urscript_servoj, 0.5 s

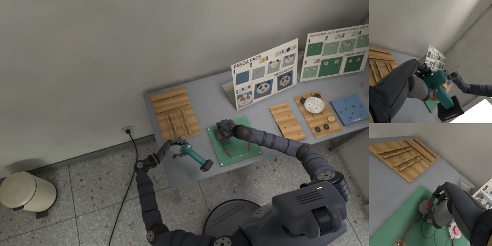R joints 30 28 -46 100 17 -71 53, 560 -118 41, 1 13 -99, 100 -4 0, 10, tips 18 29 107, 18 63 109, 7 45 63, -10 42 56, -22 42 51. L joints 40 37 -42 67 142 -73 -16, 532 129 209, -55 -82 -12, -81 57 -15, 35, tips 15 -24 124, 22 -74 126, 4 -75 125, -13 -75 121, -28 -72 109. Torso joints 742. Base. Camera 181 314 1440, 35 -19 -92, -50 -87 -1
servoj([0.5198, 0.4899, -0.8058, 1.7445, 0.2956, -1.2329, 0.9212]) # right
rq_move(229) # right
set_thumb([0.018, 0.029, 0.107]) # right
set_index([0.018, 0.063, 0.109]) # right
set_middle([0.007, 0.045, 0.063]) # right
set_ring([-0.010, 0.042, 0.056]) # right
set_little([-0.022, 0.042, 0.051]) # right
servoj([0.6935, 0.6426, -0.7316, 1.1631, 2.4788, -1.2678, -0.2830]) # left
rq_move(161) # left
set_thumb([0.015, -0.024, 0.124]) # left
set_index([0.022, -0.074, 0.126]) # left
set_middle([0.004, -0.075, 0.125]) # left
set_ring([-0.013, -0.075, 0.121]) # left
set_little([-0.028, -0.072, 0.109]) # left
set_torso([0.742])
set_base([0.000, 0.000, 0.0000])

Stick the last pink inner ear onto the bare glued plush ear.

servoj([0.4914, 0.4782, -0.8158, 1.6965, 0.2640, -1.1722, 0.9239]) # right
rq_move(255) # right
set_thumb([0.018, 0.033, 0.104]) # right
set_index([0.019, 0.055, 0.105]) # right
set_ring([-0.010, 0.041, 0.057]) # right
set_little([-0.021, 0.041, 0.052]) # right
servoj([0.6931, 0.6427, -0.7315, 1.1634, 2.4814, -1.2680, -0.2792]) # left
rq_move(202) # left
set_thumb([0.018, -0.065, 0.106]) # left
set_index([0.021, -0.050, 0.119]) # left
set_middle([0.004, -0.066, 0.123]) # left
set_ring([-0.013, -0.070, 0.120]) # left
set_little([-0.027, -0.069, 0.109]) # left
set_base([0.000, 0.000, 0.0002])
